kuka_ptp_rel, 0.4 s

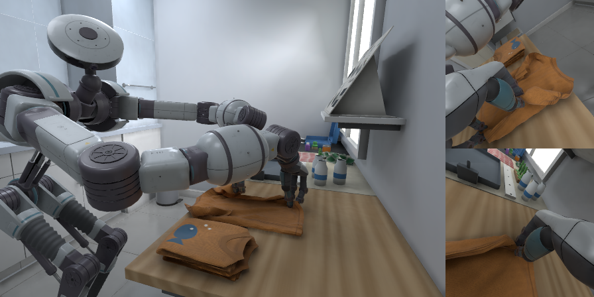R joints 108 30 -68 74 80 -61 -14, 928 -59 26, 1 1 -100, 61 79 1, 0, tips 20 46 154, 31 63 155, 5 62 154. L joints 121 28 -87 89 106 -65 -41, 747 -59 61, 1 9 -100, 13 99 9, 0, tips 19 -47 154, 30 -64 155, 6 -63 153. Torso joints 285. Base. Camera 816 -886 358, -15 97 -19, 99 15 1

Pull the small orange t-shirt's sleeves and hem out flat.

R: PTP_REL {A1 0.17, A2 0.10, A3 0.14, A4 0.22, A5 0.05, A6 -0.30, A7 0.15}
L: PTP_REL {A1 -0.02, A2 2.33, A3 1.95, A4 1.27, A5 2.47, A6 0.41, A7 -1.53}
